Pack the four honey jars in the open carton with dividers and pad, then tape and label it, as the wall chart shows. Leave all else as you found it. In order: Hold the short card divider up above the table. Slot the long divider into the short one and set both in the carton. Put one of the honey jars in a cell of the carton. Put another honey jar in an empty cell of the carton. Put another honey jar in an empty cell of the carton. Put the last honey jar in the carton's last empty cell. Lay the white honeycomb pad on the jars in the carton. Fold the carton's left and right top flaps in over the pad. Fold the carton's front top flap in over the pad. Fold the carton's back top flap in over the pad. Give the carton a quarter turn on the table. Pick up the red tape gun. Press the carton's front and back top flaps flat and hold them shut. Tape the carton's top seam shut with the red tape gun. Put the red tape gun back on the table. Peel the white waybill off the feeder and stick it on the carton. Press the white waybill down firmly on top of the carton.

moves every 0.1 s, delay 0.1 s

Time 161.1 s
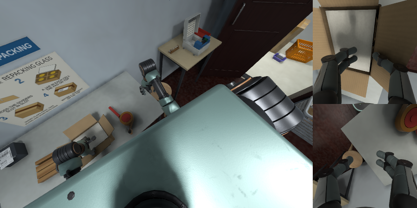C565 R491661347498600502403499477055t500463646i512535646m488535646e533627282 L401679257483597518567525430036t500527645i512473646m488474646e450627176

L501499499499500500500
hold
hold
R500500498499504503500t500496500i500505501m500504501 L500494500
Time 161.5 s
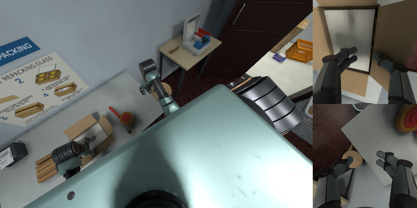C565 R491661347498600502403499477055t500463646i512535646m488535646e533627282 L401679257483597518567524429036t500527645i512474647m488474646e450627177

R499501496497508507500 L500488500
R498502494494513512500t500488500i500512500m500512500 L501479500501501499500
R498503493491517516500t500488500i500512500m500513500 L502472502502503496500t500505500i500496499m500495500
R498503494489520517500 L503473513505508490500t500513500i500487499m500487500
